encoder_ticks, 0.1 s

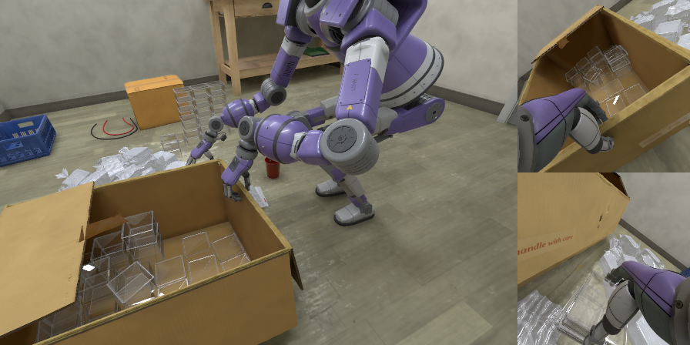R joints 61 15 -9 61 33 -39 -23, 619 -228 181, -2 3 -100, 97 26 -1, 96, tips 16 -11 123, 21 108 123, 4 107 125, -13 106 121. L joints 78 46 -68 115 22 -80 81, 495 151 317, -23 -6 -97, -94 -24 24, 26, tips 15 -26 125, 21 -66 125, 4 -67 125, -12 -67 122. Torso joints 8. Camera 561 788 841, -16 -80 -58, -97 23 -5
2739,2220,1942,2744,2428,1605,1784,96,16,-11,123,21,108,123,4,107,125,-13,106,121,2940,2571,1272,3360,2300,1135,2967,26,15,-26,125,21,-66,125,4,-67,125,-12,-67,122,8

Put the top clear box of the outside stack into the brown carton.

2739,2218,1942,2739,2428,1610,1782,89,15,16,126,21,91,128,4,100,125,-12,101,122,2940,2571,1272,3359,2299,1135,2967,21,15,-25,125,21,-61,125,4,-62,125,-12,-62,122,8
